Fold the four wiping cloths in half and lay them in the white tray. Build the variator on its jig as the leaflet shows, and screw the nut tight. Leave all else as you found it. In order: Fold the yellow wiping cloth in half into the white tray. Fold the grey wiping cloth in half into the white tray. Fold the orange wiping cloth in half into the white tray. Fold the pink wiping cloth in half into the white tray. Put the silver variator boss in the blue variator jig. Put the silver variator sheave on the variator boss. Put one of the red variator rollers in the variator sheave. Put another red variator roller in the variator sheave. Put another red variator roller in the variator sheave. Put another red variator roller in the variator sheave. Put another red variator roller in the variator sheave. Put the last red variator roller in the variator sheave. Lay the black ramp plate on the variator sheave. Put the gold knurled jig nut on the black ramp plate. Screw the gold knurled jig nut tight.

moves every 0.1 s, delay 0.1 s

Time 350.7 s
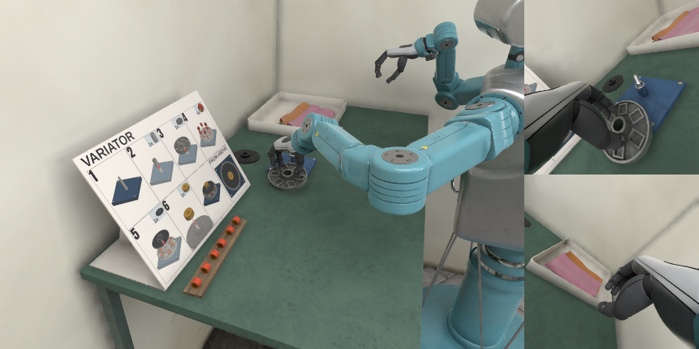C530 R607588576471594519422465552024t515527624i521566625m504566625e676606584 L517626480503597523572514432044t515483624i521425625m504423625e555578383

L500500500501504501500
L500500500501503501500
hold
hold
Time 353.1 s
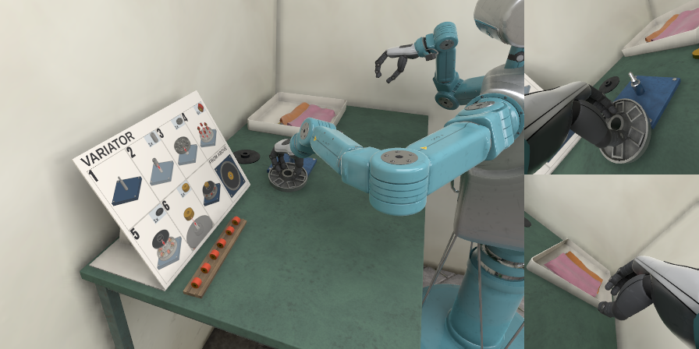C530 R607588576471594519422465552024t515527624i521566625m504566625e676606584 L517628481503597523568515428035t515478624i521429625m504428625e555578383

Lt500501500i500504500m500504500
Li500504500m500504500
Li500504500m500504500
Li500504500m500504500
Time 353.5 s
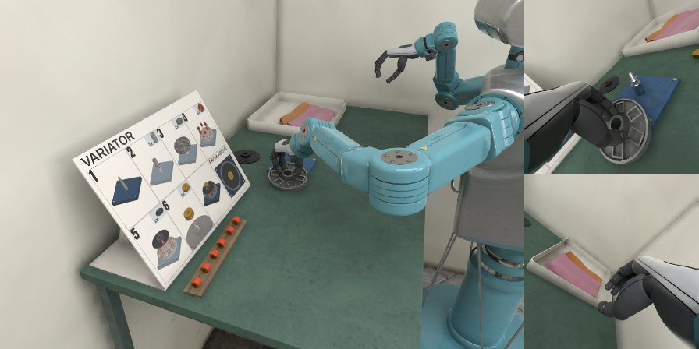C530 R607588576471594519422465552024t515527624i521566625m504566625e676606584 L517628481503597523568515428031t515479624i521433625m504433625e555578383

Li500499500m500504500
Li500499500m500499500
Lt500491499i500504499m500501499
Lt501484497i500509498m500503499
Lt501488498i500507498
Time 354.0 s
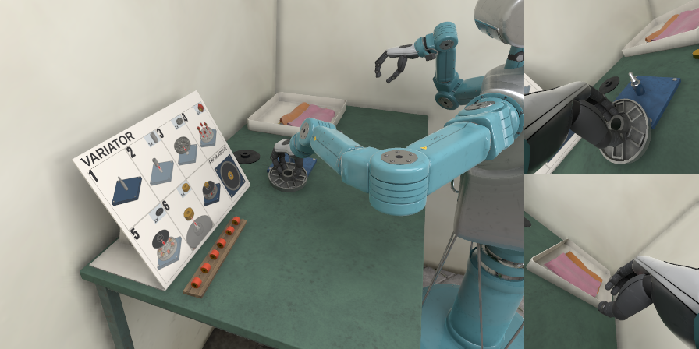C530 R607588576471594519422465552024t515527624i521566625m504566625e676606584 L517628481503597523568515428030t515479624i521434625m504434625e555578383

Lt501488498i500507498m500504499
Lt501487497i500508497m500505498
Lt501486497i499510498m500506498
Lt501485497
hold
